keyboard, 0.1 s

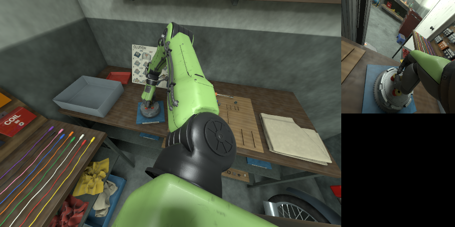R -124 549 494, 0 100 0, -44 0 -90, 0, tips 19 35 107, 19 55 109, 7 44 73, -10 41 66. Base. Head -66 52. Camera 645, 0 79 61, 100 0 0

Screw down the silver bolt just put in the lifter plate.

> z5 thumb 0 -1 0 index 0 1 0
